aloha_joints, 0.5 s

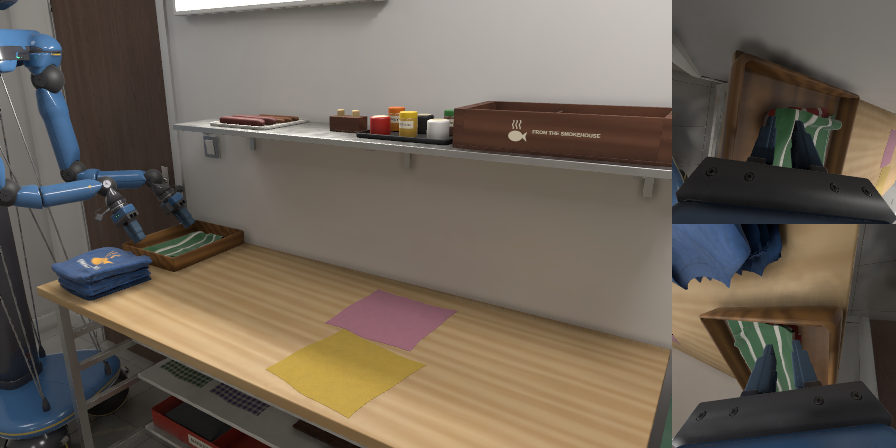R joints -48 10 82 -26 -73 -20, 474 86 76, 53 -4 -85, -81 29 -52, 24. L joints 12 1 91 2 -57 -118, 558 308 71, 57 9 -82, 80 -30 52, 24. Torso joints 800. Base. Camera 1660 -1592 724, -24 92 -30, 97 24 -2
[0.202, 0.010, 1.591, 0.031, -0.993, -2.060, 0.26, -0.844, 0.169, 1.432, -0.458, -1.274, -0.356, 0.26, 0.800, 0.000, 0.000, 0.000]

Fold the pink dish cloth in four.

[0.206, -0.076, 1.875, 0.031, -1.191, -2.059, 0.26, -0.904, 0.126, 1.686, -0.458, -1.491, -0.396, 0.26, 0.800, 0.000, 0.000, 0.000]
